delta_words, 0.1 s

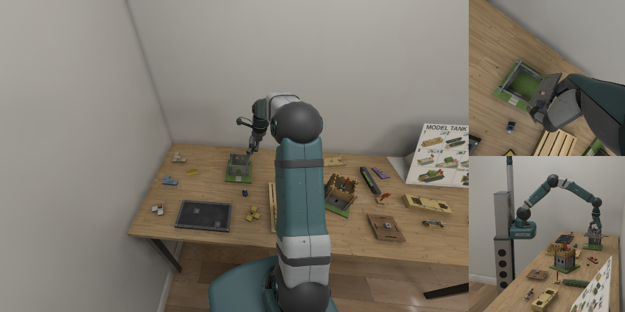R 84 606 602, -17 80 -58, 22 60 77, 0, tips 34 37 106, 20 41 106, 6 43 74. Base. Camera 1552, 0 71 70, 100 0 0

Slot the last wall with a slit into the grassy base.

R right 3 down 4 tipaway 0t496500500i500499499m500500500 B500500500
